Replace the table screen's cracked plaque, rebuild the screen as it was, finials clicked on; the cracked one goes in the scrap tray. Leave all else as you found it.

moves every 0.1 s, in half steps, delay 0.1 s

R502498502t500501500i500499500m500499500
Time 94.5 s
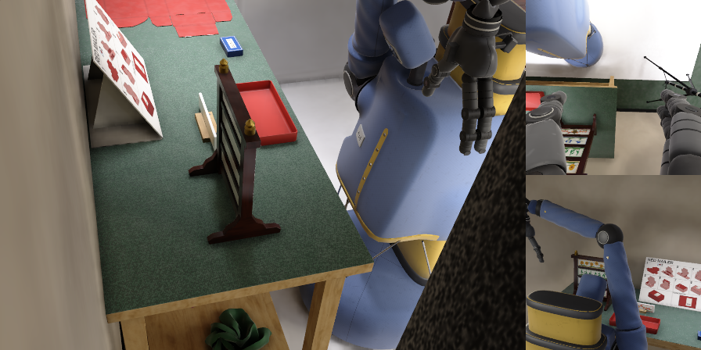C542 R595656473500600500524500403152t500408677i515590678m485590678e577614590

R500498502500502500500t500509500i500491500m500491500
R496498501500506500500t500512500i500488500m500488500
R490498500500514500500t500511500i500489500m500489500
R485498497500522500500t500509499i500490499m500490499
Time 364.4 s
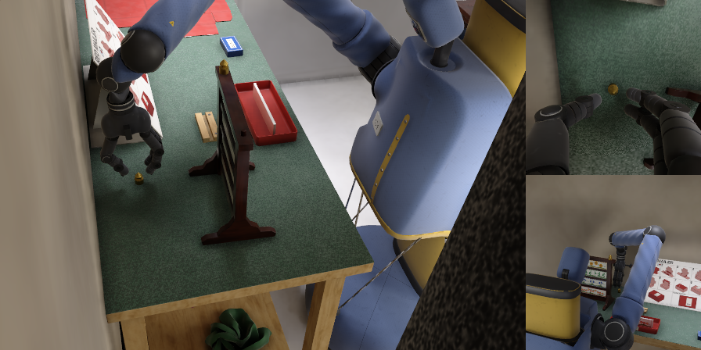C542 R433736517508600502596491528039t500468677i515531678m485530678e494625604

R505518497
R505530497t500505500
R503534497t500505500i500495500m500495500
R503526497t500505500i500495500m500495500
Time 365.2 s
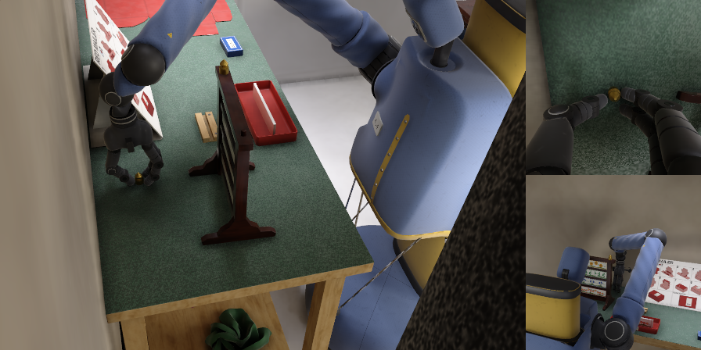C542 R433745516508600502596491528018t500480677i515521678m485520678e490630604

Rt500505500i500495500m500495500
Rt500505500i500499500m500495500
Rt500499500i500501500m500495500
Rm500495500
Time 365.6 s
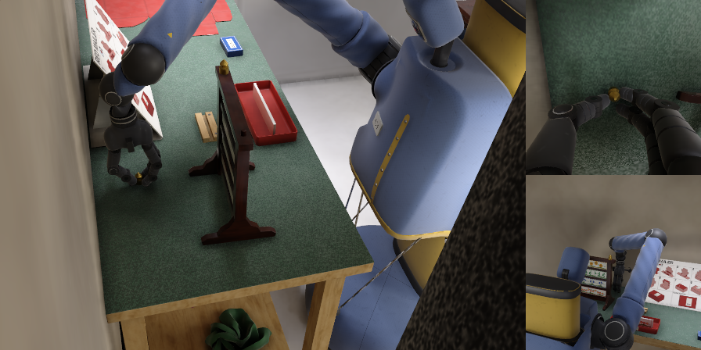C542 R433745516508600502596492528010t500484677i515519679m485515678e490630605

Rt500499499i500499499m500495500
Rm500495500
Rm500498500
Rt500507498i500495499m500497498
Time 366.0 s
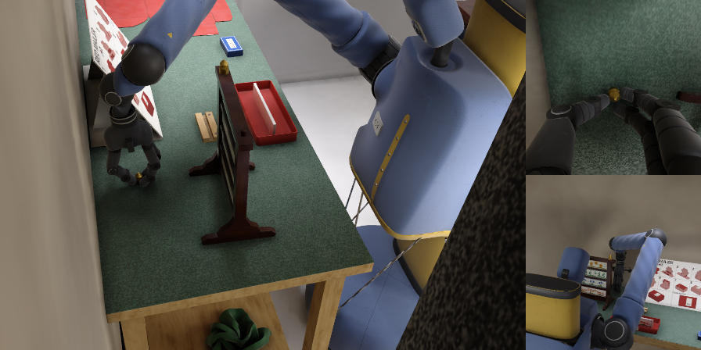C542 R433745516508600502596491528009t500482676i515519678m485510678e490630605

Rt500513495i500490497m500493496
Rt500517493i500486495m500489495
Rt500514494
R502496500i500484494
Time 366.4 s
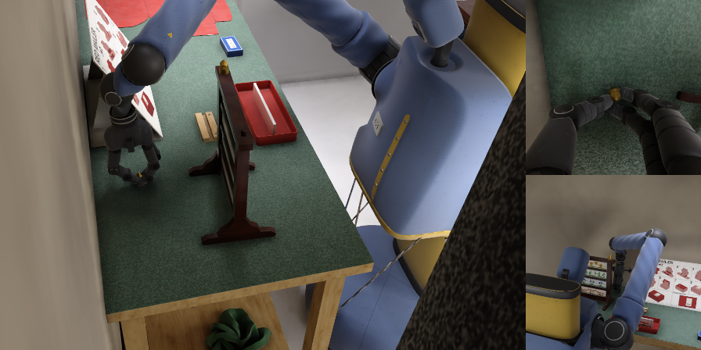C542 R433745516508600502596491528000t500488675i515518678m485502674e490630605

R504488499
R503478497m500496498
R507468494i500483494
R514460489
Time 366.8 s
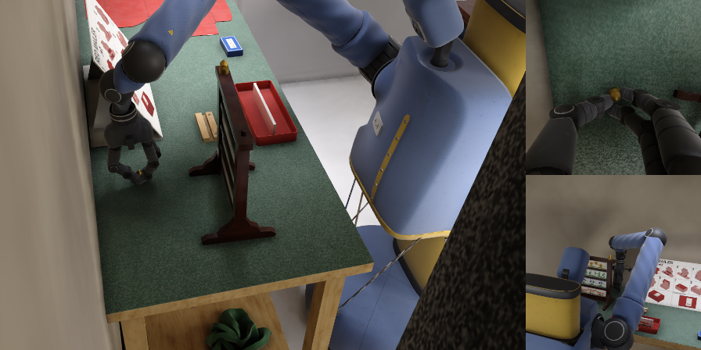C542 R434742516508600502596491528000t500488675i515518678m485501674e491629604

R524442480500502500500
R533428474
R540416468e541460472
R547410465
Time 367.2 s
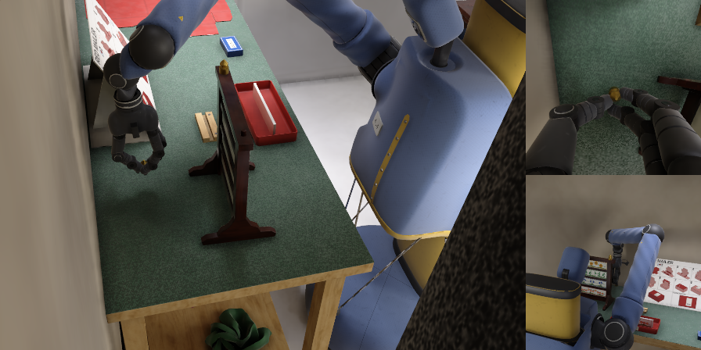C542 R439729512508600502596492527000t500488675i515518678m485501674e496623603

R551408462502502500500
R551410462
R551412462
R553412461500502500500
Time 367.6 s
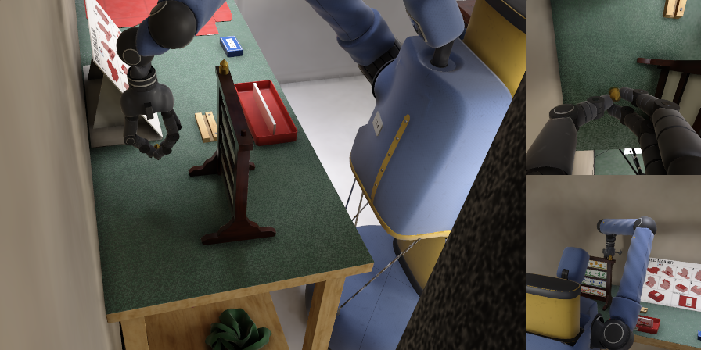C542 R450709503508600503596492526000t500488675i515518678m485501674e507613596

R555412461e559462460
R556416458e577454452
R558418458e579458449
R560418459500502500500e571470451
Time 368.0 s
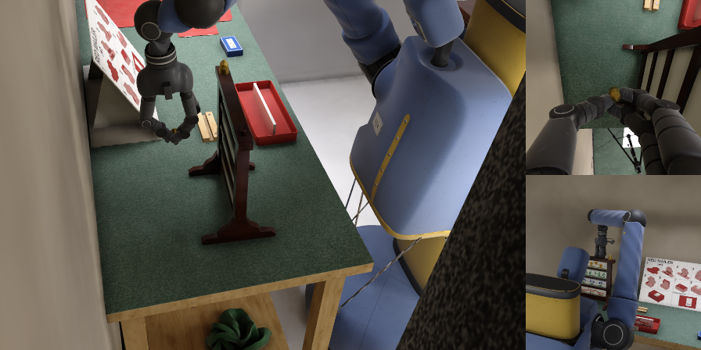C542 R461691495508600502596492525000t500488675i515518678m485501674e521603588

R560422459e568476449
R562424457500502498500e573478444
R568426456e582476444
R572430455502502500500e585478450
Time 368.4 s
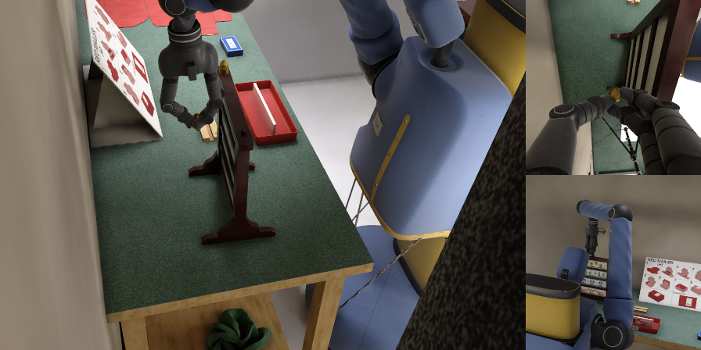C542 R475673485508600502597492524000t500488675i515518678m485501674e538597578

R572438457e578486453
R570448457
R561464463
R553478469t500512496i500482493
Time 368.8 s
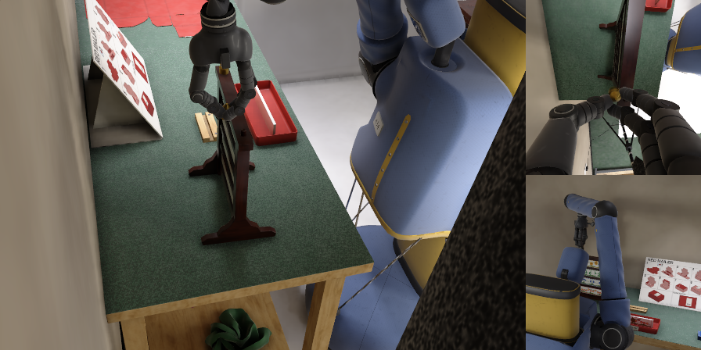C542 R490661476508600503597492523000t500488675i515518678m485501674e556592568

R539496481e503496505
R526508490e488496517
R514512497e479500517
R506512499e478506513
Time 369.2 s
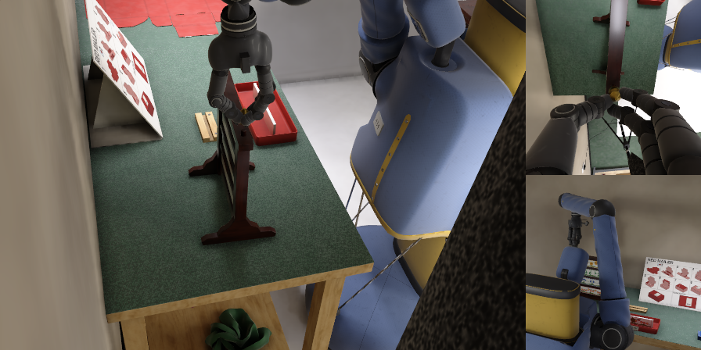C542 R497661472508600503597492523000t500488676i515518678m485501674e560591567

R502506500500502500500
hold
R504498499
hold
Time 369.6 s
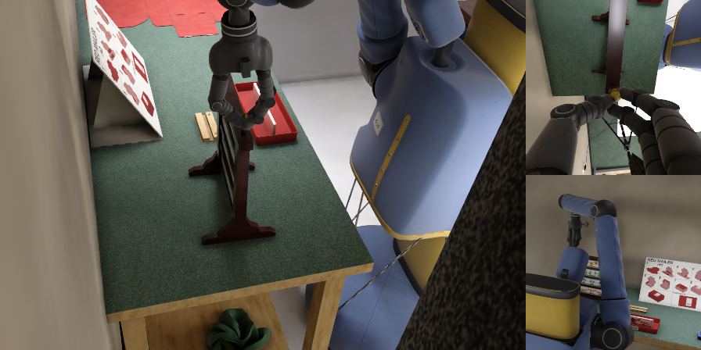C542 R497663472508600503597492522000t500488676i515518678m485501674e558591568

hold
hold
hold
R502498502
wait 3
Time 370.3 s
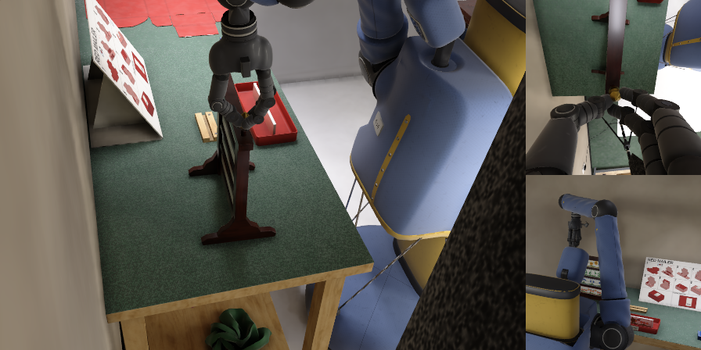C542 R497663472508600503597491522000t500488676i515518678m485501674e558591569

R502500500498500500500
R500504502
R498506502498500500500i500481492m500495498
R500506500498500500500
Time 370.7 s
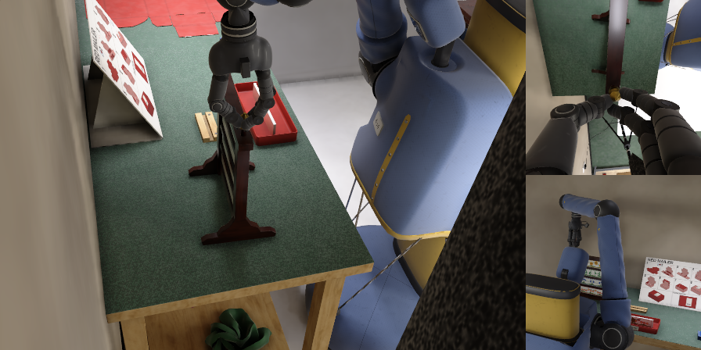C542 R497664472508600502597492522000t500488676i515518678m485501674e556591571

R502506500498500500500
R502506500
R502506502
R504506499
